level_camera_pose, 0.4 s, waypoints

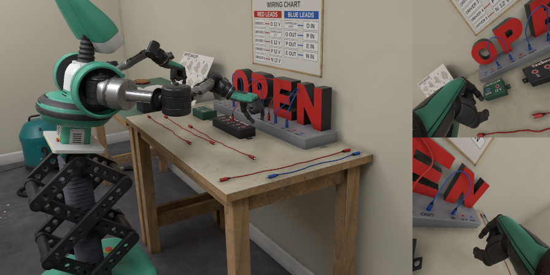R 169 466 1624, 32 94 -8, 92 -33 -21, 11, tips 15 28 124, 15 66 125, 7 43 75, -10 40 66, -22 39 59. L -148 395 2017, 8 99 8, -74 11 -66, 11, tips 15 -29 124, 15 -65 125, 6 -43 74, -10 -40 66, -21 -39 60. Base. Camera 578, -2 31 95, 100 6 0
R542617656532594492592467479011t500500500i500500500m500500500r500500500l500500500 L463599754508599508426511434011t500500500i500500500m500500500r500500500l500500500 B500500500

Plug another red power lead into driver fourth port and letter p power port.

R538618641530589466596473512012t500499500 L468609744487593534419510443011r500499500
